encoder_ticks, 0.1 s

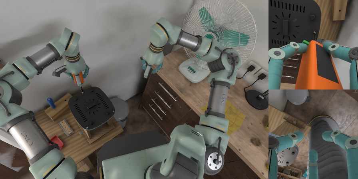R joints 118 32 -94 95 -107 122 0, 473 -148 473, 0 0 -100, -92 -39 0, 41, tips 0 -29 147, 25 14 147, -25 14 147. L joints 111 34 -97 89 -112 118 78, 524 189 412, -1 0 -100, 46 89 -1, 37, tips 0 29 145, 18 -10 145, -25 -15 146. Torso joints 379. Base. Camera 27 130 1066, 50 -25 -83, -26 -96 13
3393,2409,982,3133,827,3440,2044,41,0,-29,147,25,14,147,-25,14,147,3310,2439,949,3062,773,3386,2936,37,0,29,145,18,-10,145,-25,-15,146,379,0,0,2048

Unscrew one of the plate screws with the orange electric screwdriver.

3393,2408,981,3131,827,3440,2043,42,0,-29,147,25,14,147,-25,14,147,3299,2441,948,3064,773,3379,2939,22,0,3,134,-11,7,124,7,4,126,378,0,0,2048
